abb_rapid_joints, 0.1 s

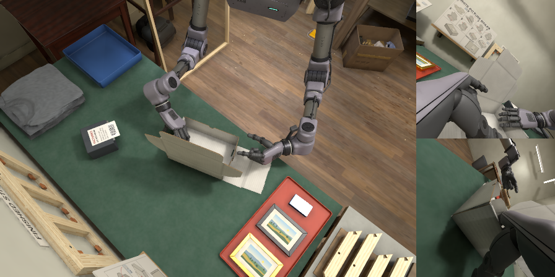R joints 12 1 100 41 -77 -91, 552 -164 32, 53 3 -85, 9 99 9, 96, tips 15 -12 123, 26 105 124, 5 106 125, -16 106 122, -40 102 103. L joints 8 16 95 95 -59 3, 520 129 131, -8 -98 -18, -98 11 -15, 58, tips 15 3 124, 25 -97 127, 5 -44 75, -11 -40 66, -27 -37 59. Torso joints 478. Base. Camera 965 110 1047, -41 -13 -90, -35 94 3
T_ROB_R: MoveAbsJ [11.6,1.2,99.6,40.8,-76.9,-91.1], vmax, fine, tool0;
T_ROB_R: g_MoveTo 96.0;
T_ROB_R: Set_thumb [14.8,-11.9,123.1];
T_ROB_R: Set_index [25.9,105.4,124.4];
T_ROB_R: Set_middle [5.0,105.9,125.4];
T_ROB_R: Set_ring [-16.1,105.9,122.0];
T_ROB_R: Set_little [-39.8,102.2,103.1];
T_ROB_L: MoveAbsJ [7.9,16.1,95.1,94.6,-58.6,3.5], vmax, fine, tool0;
T_ROB_L: g_MoveTo 58.3;
T_ROB_L: Set_thumb [14.8,3.0,124.4];
T_ROB_L: Set_index [25.0,-96.9,127.0];
T_ROB_L: Set_middle [5.0,-43.8,74.5];
T_ROB_L: Set_ring [-11.3,-40.2,66.1];
T_ROB_L: Set_little [-27.0,-37.3,59.1];
Set_torso [477.7];
Set_base [0.0,0.0,0.0];

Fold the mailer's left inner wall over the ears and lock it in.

T_ROB_R: MoveAbsJ [14.3,0.1,97.7,38.7,-82.2,-87.9], vmax, fine, tool0;
T_ROB_R: Set_thumb [14.9,-12.7,122.6];
T_ROB_R: Set_index [26.4,105.5,124.6];
T_ROB_R: Set_middle [5.0,106.1,125.3];
T_ROB_R: Set_ring [-16.3,105.9,122.0];
T_ROB_R: Set_little [-39.7,101.7,103.7];
T_ROB_L: MoveAbsJ [13.9,19.1,87.5,96.7,-67.3,-9.4], vmax, fine, tool0;
T_ROB_L: g_MoveTo 45.5;
T_ROB_L: Set_thumb [14.8,-8.0,117.4];
T_ROB_L: Set_index [24.2,-91.8,125.5];
T_ROB_L: Set_middle [5.0,-43.7,74.5];
T_ROB_L: Set_ring [-11.0,-40.3,66.1];
T_ROB_L: Set_little [-26.7,-37.4,59.1];
Set_base [0.0,-0.1,0.0];
